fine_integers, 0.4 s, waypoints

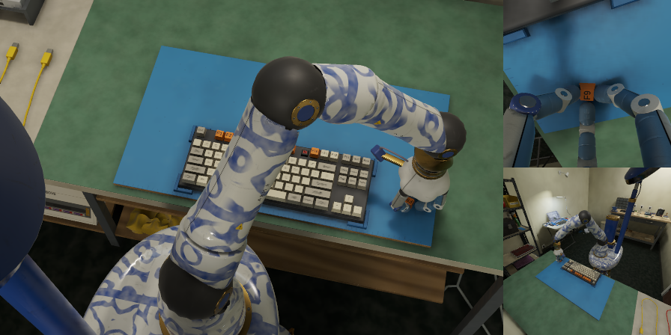R 360 -326 885, 0 1 -100, 69 -72 -1, 14, tips 0 -17 147, 14 9 146, -10 6 147. Base. Camera -254 -189 2132, 44 13 -89, 22 -97 -3
36012,-32557,88487,-29093,-11699,-15,1424,0,-1693,14664,1438,862,14648,-1003,594,14662,0,0,0

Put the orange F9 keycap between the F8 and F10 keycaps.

36012,-32555,88465,-29093,-11697,-4,1035,0,-1712,14647,1469,850,14582,-540,286,14601,-3,-2,-2
